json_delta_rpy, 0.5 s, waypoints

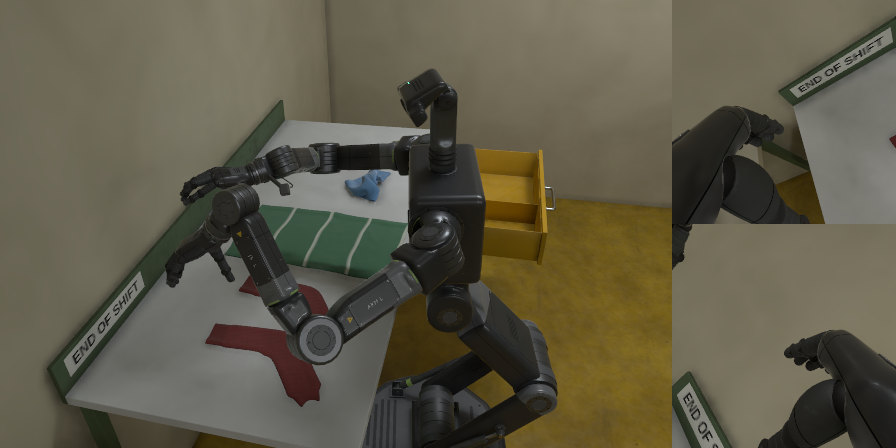R 581 70 1178, 65 26 -72, 57 46 68, 96, tips 15 -12 123, 21 106 124, 4 106 125, -13 107 122, -28 104 102. L 522 306 1155, 0 0 -100, -100 0 0, 96, tips 15 12 123, 21 -106 124, 4 -106 125, -13 -107 122, -28 -104 102. Base. Camera 101 1240 1932, 11 -82 -56, -99 -10 -5

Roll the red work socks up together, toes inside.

{"right": {"position": {"x": -14.0, "y": -76.8, "z": -87.0}, "rotation": {"roll": -3.9, "pitch": 26.1, "yaw": -23.0}, "thumb": {"thumb_x": -0.1, "thumb_y": 0.1, "thumb_z": 0.0}, "index": {"index_x": 0.0, "index_y": -0.1, "index_z": 0.0}, "middle": {"middle_x": 0.0, "middle_y": -0.1, "middle_z": 0.0}, "ring": {"ring_x": 0.0, "ring_y": -0.1, "ring_z": 0.0}, "little": {"little_x": 0.0, "little_y": -0.1, "little_z": 0.1}}, "left": {"position": {"x": -0.4, "y": -1.1, "z": 0.6}, "rotation": {"roll": 0.0, "pitch": 0.1, "yaw": 0.0}}, "base": {"forward": -0.1, "left": 0.0, "turn_left": 0.0}}
